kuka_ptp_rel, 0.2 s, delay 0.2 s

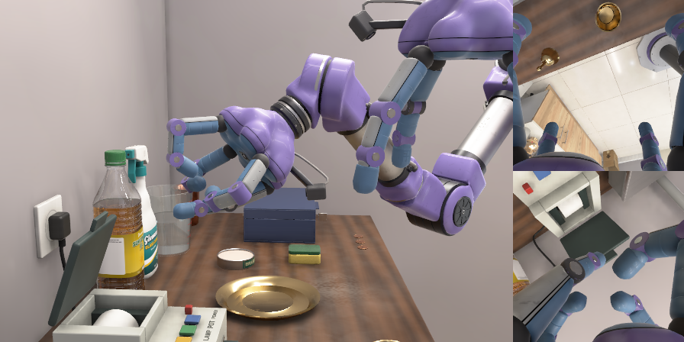R joints 42 5 87 17 -93 43, 844 -370 233, 76 -27 -59, 56 -20 81, 15, tips 0 0 179, 34 0 132, 0 35 132, -35 0 132. L joints 95 -22 16 126 142 -146, 736 -33 316, 0 0 -100, -40 -92 0, 195, tips 0 110 179, 110 0 179, 0 -110 179, -110 0 179. Camera 1244 222 410, -66 -73 -18, -74 67 0

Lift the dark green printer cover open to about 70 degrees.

R: PTP_REL {A1 -1.06, A2 -0.10, A3 3.07, A4 1.40, A5 -2.87, A6 0.57}
R: GRIP(15.4)
L: PTP_REL {A1 -0.20, A2 -0.01, A3 0.37, A4 -0.36, A5 0.38, A6 -0.29}
